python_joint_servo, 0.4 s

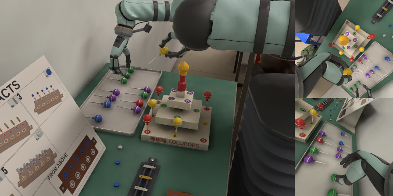R joints 47 41 -27 64 98 -92 -11, 559 -286 877, -19 -12 -97, 58 78 -22, 32, tips 13 17 104, 21 61 106, 6 62 106. L joints 93 13 -75 95 99 -94 -62, 410 -145 1021, 76 -28 -59, 61 -2 79, 18, tips 12 -23 104, 20 -54 105, 5 -54 105. Torso joints 295. Base. Camera 403 713 1398, 6 -84 -54, -100 -8 2
right.servo_j([0.825, 0.720, -0.476, 1.115, 1.717, -1.602, -0.199])
right.gripper.move(0.032)
right.move_thumb(0.013, 0.017, 0.104)
right.move_index(0.021, 0.061, 0.106)
right.move_middle(0.006, 0.062, 0.106)
left.servo_j([1.624, 0.221, -1.311, 1.651, 1.730, -1.634, -1.087])
left.gripper.move(0.018)
left.move_thumb(0.012, -0.023, 0.104)
left.move_index(0.020, -0.054, 0.105)
left.move_middle(0.005, -0.054, 0.105)
torso.move(0.295)
base.move(0.000, 0.000, 0.000)

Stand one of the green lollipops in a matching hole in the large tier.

right.servo_j([0.765, 0.706, -0.445, 1.091, 1.612, -1.453, -0.336])
right.move_index(0.021, 0.061, 0.105)
left.servo_j([1.667, 0.182, -1.299, 1.665, 1.958, -1.723, -1.279])
left.gripper.move(0.003)
left.move_thumb(0.014, -0.037, 0.100)
left.move_index(0.019, -0.047, 0.103)
left.move_middle(0.005, -0.048, 0.103)
